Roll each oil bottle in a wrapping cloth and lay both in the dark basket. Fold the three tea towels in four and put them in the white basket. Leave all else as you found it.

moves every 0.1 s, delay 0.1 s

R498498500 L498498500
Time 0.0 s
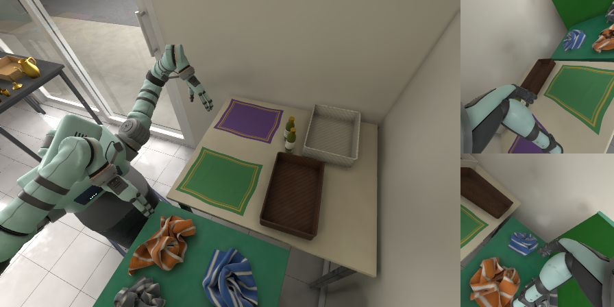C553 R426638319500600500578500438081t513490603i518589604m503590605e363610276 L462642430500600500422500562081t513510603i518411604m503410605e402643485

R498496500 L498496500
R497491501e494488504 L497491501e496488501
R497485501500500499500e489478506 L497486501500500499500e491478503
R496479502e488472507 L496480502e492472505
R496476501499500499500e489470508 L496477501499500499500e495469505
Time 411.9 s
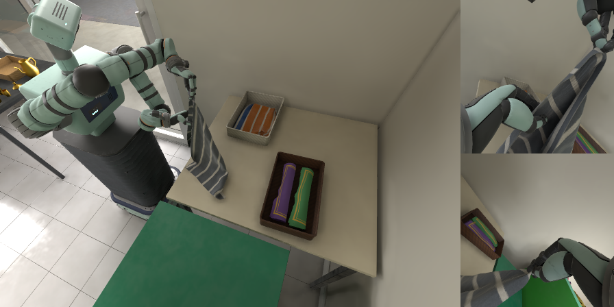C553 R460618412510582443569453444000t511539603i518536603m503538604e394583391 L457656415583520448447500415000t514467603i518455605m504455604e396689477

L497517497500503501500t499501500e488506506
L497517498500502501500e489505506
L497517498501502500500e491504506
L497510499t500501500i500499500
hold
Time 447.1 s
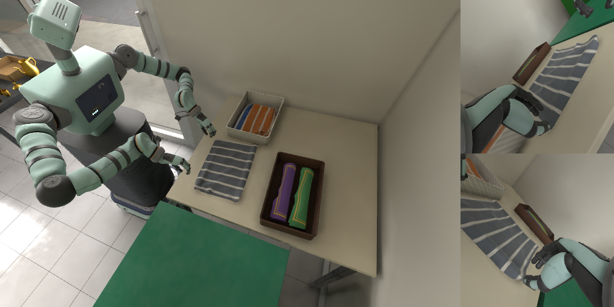C553 R441683376522597493593477472023t513522604i518557605m504557605e369625325 L463691433513599491421516559020t513477604i518444605m504445605e426664523

R491494508502497505500 L499478496502515502500
R492495507501497505500 L499479495502515503500
R494496506501498505500 L500479494502515503500
R495496506501498505500 L500479495501514502500
R497497504501498503500 L500486497501509501500
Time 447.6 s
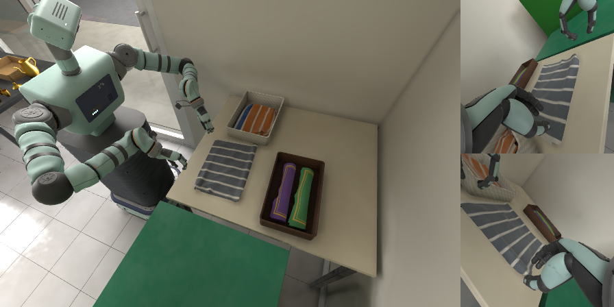C553 R437681380513599497596487477023t513522604i518557605m504557605e370622325 L463680430506600493441510580020t513477604i518444605m504445605e433652524

hold
hold
hold
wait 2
R499499499
hold
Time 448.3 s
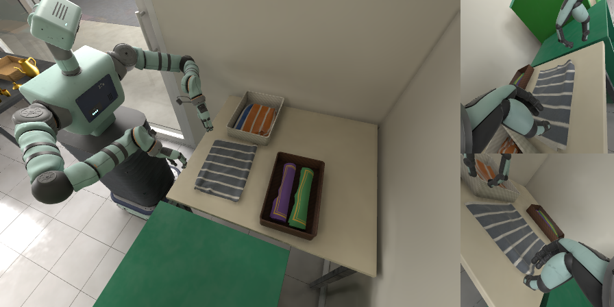C553 R436681381510599498597490478023t513522604i518557605m504557605e370621325 L463677429505600493447508585020t513477604i518444605m504445605e434650523

hold
hold
B503501497
B513502489
B527504478
L503501498500500501500 B540505468
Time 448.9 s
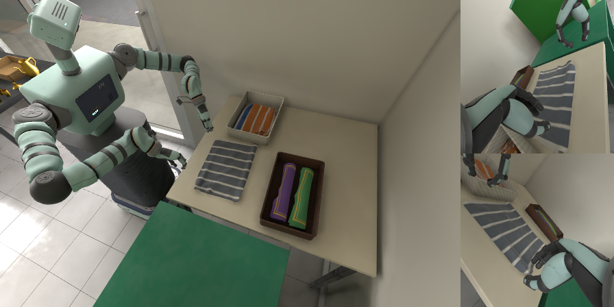C553 R436680379511599497597489477023t513522604i518557605m504557605e370621324 L464676427505600493449509585020t513477604i518444605m504445605e437650521

B548506462
B551506459
B550506460
B544506464
B534505472
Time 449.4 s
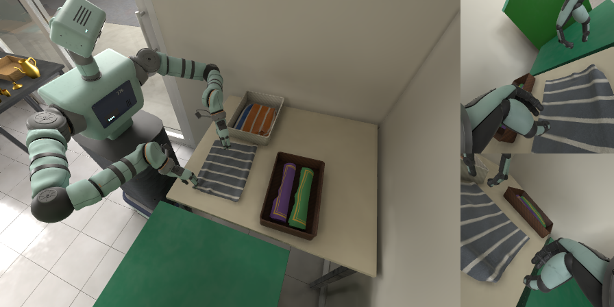C553 R451681356509600496593490463023t513522604i518557605m504557605e377621311 L486678400503600492461508592020t513477604i518444605m504445605e471650497

R497497502 B521503483
hold
hold
R492501511499500497500t500498500i500502500m500502500 L498498490500506499500t500501500i500499500m500498500 B500500500
R491507517498499495500t500493500i500507500m500508500 L503503477501512500500t500507500i500493500m500493500
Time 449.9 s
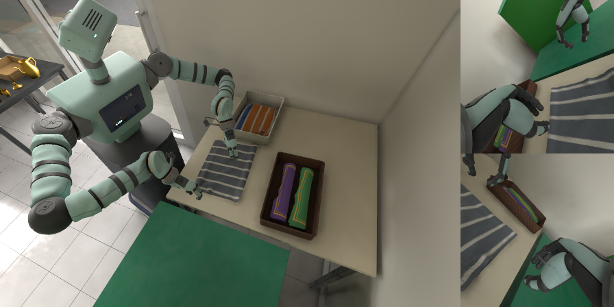C553 R455681347509599496590490458023t512522604i518557605m504557605e378621306 L491677388503600492466508594020t513477604i518444605m504445605e483649487

R494511517497499495500t500490500i500510500m500510500 L506507472502514501500m500493500
R494509518497499494500 L505506474501514500500
R491507519498499493500 L502505478500514500500
R490507518498499494500 L501504480500514500500
R492508517497499494500 L501505481501513499500
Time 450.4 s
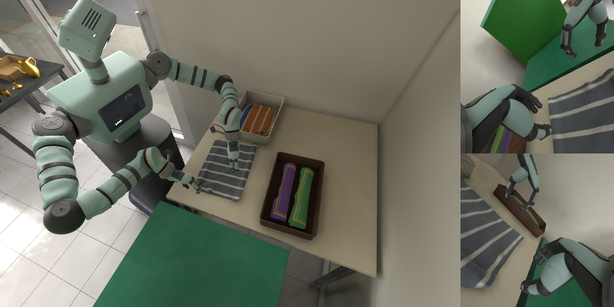C553 R451686356520598491589478460042t512512604i518567605m504567605e381630308 L494680375501600494491506599033t512484604i518438605m504438605e484650473

R494508514497499494500 L501507482501513499500
R496509512498499494500e504515506 L502508483501514500500
R497510511498499494500e504514506 L502508484501513500500
R498509509498500495500 L501509486500511499500
R498509508498500497500 L500510488500508499500
